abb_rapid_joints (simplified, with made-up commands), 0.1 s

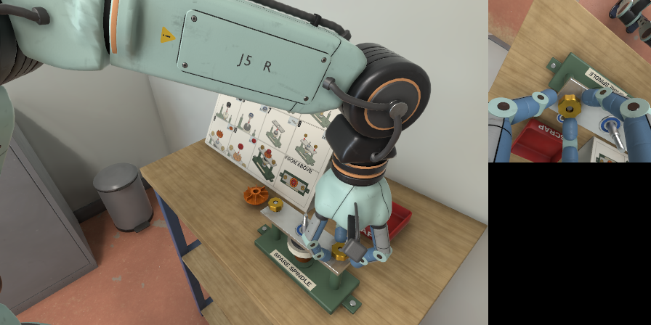R joints 32 20 83 6 68 -129, 441 -269 115, -1 1 -100, -9 100 1, 33, tips 0 -25 147, 21 12 146, -21 13 146. Torso joints 173. Base. Camera 183 -404 486, 47 65 -59, 77 -63 -9
MoveAbsJ [32.0,20.3,83.1,6.4,67.9,-129.0], v10, fine, tool0;
g_MoveTo 32.9;
Set_thumb [0.0,-24.8,147.0];
Set_index [21.1,12.0,146.2];
Set_middle [-20.8,12.6,146.5];
Set_torso [173.1];
Set_base [0.0,0.0,0.0];

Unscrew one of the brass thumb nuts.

MoveAbsJ [32.2,20.3,83.1,6.9,68.0,-100.0], v20, fine, tool0;
g_MoveTo 38.4;
Set_thumb [0.0,-27.2,146.0];
Set_index [22.6,13.2,146.2];
Set_middle [-23.2,13.6,146.5];
Set_base [0.0,-0.1,0.0];
